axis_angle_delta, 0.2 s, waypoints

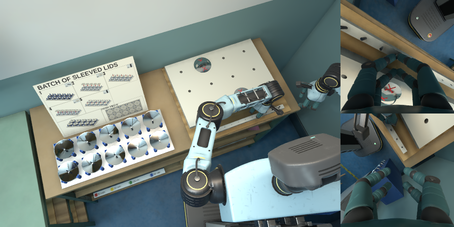R 398 -301 1005, 0 0 -100, 94 -35 0, 25, tips 18 -21 131, 19 21 131, -19 21 131, -19 -21 131. L 422 -137 863, 0 0 -100, -70 71 0, 1, tips 19 7 131, 19 -10 131, -19 -7 131, -19 5 131. Base. Camera 0 321 2057, 35 -4 -93, -10 -99 0

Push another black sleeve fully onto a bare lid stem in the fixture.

right rotation: 0.91 0.09 0.40 0.6; gripper: 2.6; thumb: 0.0 0.0 0.0; index: 0.0 0.0 0.0; middle: 0.0 0.0 0.0; ring: 0.0 0.0 0.0
left position: 0.0 0.0 0.2; rotation: 0.62 -0.09 0.78 0.5; gripper: 0.0; thumb: 0.0 -1.4 -0.6; index: 0.0 2.0 -1.0; middle: 0.0 1.8 -1.0; ring: 0.0 -1.9 -1.1
base: 0.0 0.0 0.0
